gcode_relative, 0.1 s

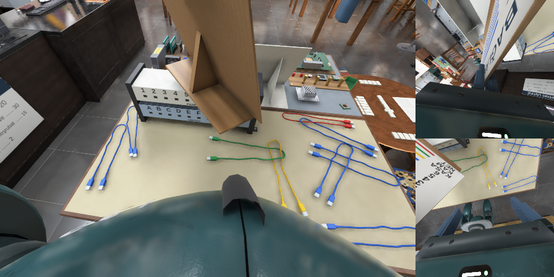R 377 -178 506, 0 0 -100, 0 -100 0, 110. L 546 127 490, 61 10 -78, -58 73 -36, 4. Base. Head 8 52. Camera 104 10 579, 61 9 -79, 14 -99 0

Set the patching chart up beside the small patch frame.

T2 G91 G1 X4.4 Y1.8 Z-0.1 A0.0 B0.1 C3.6 S0.0
